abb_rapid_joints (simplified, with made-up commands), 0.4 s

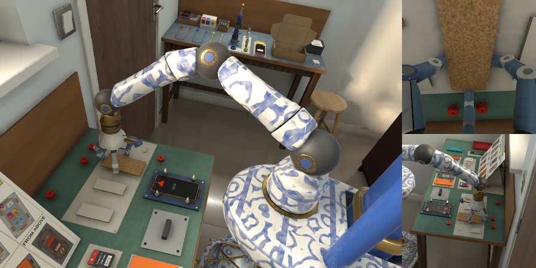R joints 19 66 38 73 -43 55 -41, 631 19 17, 0 1 -100, 39 92 1, 73, tips 0 -45 146, 39 23 147, -37 22 146. Torso joints 543. Base. Camera 213 526 737, 18 -72 -66, -93 -35 13
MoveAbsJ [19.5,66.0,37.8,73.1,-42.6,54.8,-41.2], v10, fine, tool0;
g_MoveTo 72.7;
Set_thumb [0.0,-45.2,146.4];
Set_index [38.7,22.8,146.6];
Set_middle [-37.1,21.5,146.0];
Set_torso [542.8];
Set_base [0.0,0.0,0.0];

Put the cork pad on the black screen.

MoveAbsJ [20.0,64.6,38.9,73.4,-42.3,56.3,-41.3], v40, fine, tool0;
g_MoveTo 57.7;
Set_thumb [0.0,-40.2,145.7];
Set_index [31.5,17.8,145.3];
Set_middle [-30.7,18.2,145.2];
Set_base [-0.1,-0.1,0.0];
